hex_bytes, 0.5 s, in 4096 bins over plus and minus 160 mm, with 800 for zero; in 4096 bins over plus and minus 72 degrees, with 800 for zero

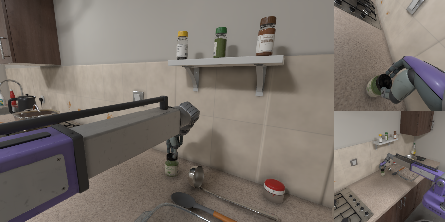R 27 333 663, 0 100 0, -29 0 96, 36, tips 15 22 122, 23 73 123, 6 73 122, -8 31 78, -19 32 70. Camera 436, 0 22 98, 100 -1 0

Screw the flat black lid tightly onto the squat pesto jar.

8107F687680A7F9901C848058627EE7FF7C67FF7F87D67FC8007FA7E58097FD7E4
